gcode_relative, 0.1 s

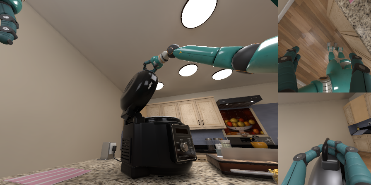R 614 -301 1527, 97 20 14, 23 -91 -34, 6, tips 0 -9 144, 12 15 146, -12 15 145. L 382 242 1243, 0 0 -100, 0 -100 0, 126, tips 0 75 145, 12 -74 147, -12 -74 147. Camera 160 -29 1052, 79 -38 48, -43 -90 0

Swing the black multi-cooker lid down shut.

T1 G91 G1 X1.2 Y-22.4 Z-8.3 A3.8 B0.3 C0.0 S0.0
